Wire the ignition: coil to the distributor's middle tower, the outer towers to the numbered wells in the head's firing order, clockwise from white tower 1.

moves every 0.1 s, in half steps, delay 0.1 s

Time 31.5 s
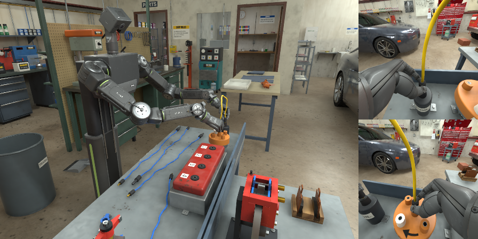C520 R556623546533579552585499448005t514527604i513551605m505538553r491536547l482535543e451586507 L572623586503580440400502498005t515474604i514450606m505462553r492464547l482465543e482592648

R497486500501500501500t500498500i500501500e506488489 L497498497t500502500i500499500
R496480498503500500500t500498500i500502500e503490489 L497490497t500502500i500498500
R496474498t500497500i500503500 L496482496497500500500t500504500i500495500
R496474498 L494476497496500501500t499504500i499494500m500501504r500501501l501502502
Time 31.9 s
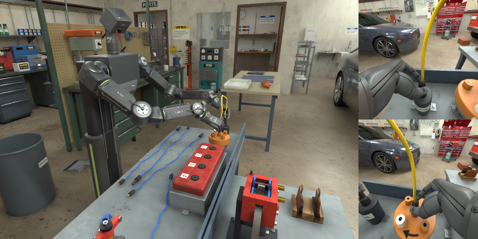C520 R556622546532579552585500448009t514524604i513553605m505538553r491536547l482535543e452584505 L572623585503580441400502498009t515477604i515448606m505462553r492464547l482465543e482593648

R496478498m500499504r500498502l500498502 L494476497494498503500t498502500i498496499m500502506r500502505l500502505
R497482500501500499500t499499500i499502500m500500505r500499505l500498504 L496476496t498499500m500501507r500501504l500501503
Rm500500505l501499504 L497478497496500501500m500500505r500501506l500500502
Rm500501503r500500503 L497480497i499500500m500499504l501500501
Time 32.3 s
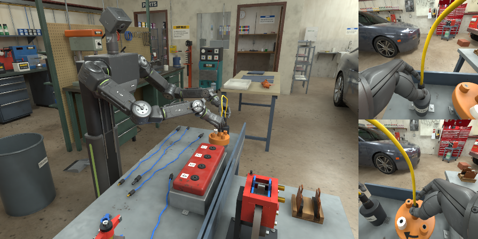C520 R556618546533578553585500448012t513522604i513556605m505537556r491534549l482533545e452584504 L572620585502579439400501497014t513480604i514443605m505464558r492466550l482467546e482592648

R496496498m500500502r500500502 Lm500500502r500500504
Rm500500502l500500501 L496492498499500501500l500500501
Rr500500502l500500501 Ll500500501
Rm500500502l500500501 Ll500500501
